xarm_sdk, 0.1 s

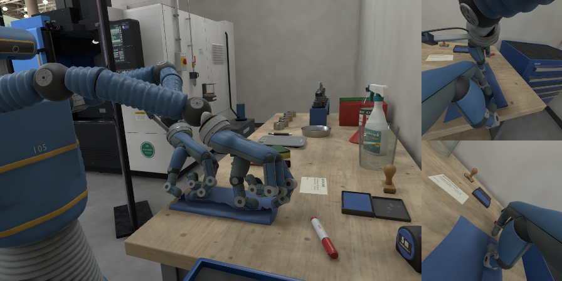R 1014 -37 17, 19 -24 -95, 98 -1 20, 14, tips 30 46 176, 31 104 179, 10 70 119, -18 64 107. L 782 -36 14, 0 -64 -77, -100 1 0, 14, tips 29 -47 176, 31 -104 178, 10 -69 120, -18 -64 107. Camera 1174 -692 368, -40 88 -24, 91 40 -7
right.set_servo_cartesian([1014.1, -36.5, 16.8, 168.0, 13.7, 86.8])
right.set_gripper_position(80)
right.move_thumb(29.5, 46.4, 175.8)
right.move_index(31.2, 103.6, 178.5)
right.move_middle(10.3, 69.6, 119.5)
right.move_ring(-18.4, 64.4, 106.8)
left.set_servo_cartesian([782.3, -35.7, 14.3, -179.8, -39.9, -90.6])
left.set_gripper_position(77)
left.move_thumb(29.3, -46.8, 176.2)
left.move_index(31.3, -103.7, 178.5)
left.move_middle(10.4, -69.5, 119.6)
left.move_ring(-18.3, -64.4, 106.7)

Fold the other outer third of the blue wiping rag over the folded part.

right.set_servo_cartesian([1013.7, -36.2, 17.8, 168.0, 13.7, 86.8])
right.set_gripper_position(76)
right.move_thumb(29.6, 46.8, 176.7)
right.move_index(31.7, 102.7, 178.4)
right.move_middle(10.2, 69.9, 119.9)
right.move_ring(-18.4, 64.4, 107.1)
left.set_servo_cartesian([782.2, -35.6, 15.2, -179.8, -39.9, -90.6])
left.set_gripper_position(76)
left.move_thumb(29.4, -47.0, 176.2)
left.move_index(31.6, -103.3, 178.3)
left.move_middle(10.2, -69.6, 120.0)
left.move_ring(-18.3, -64.4, 106.8)
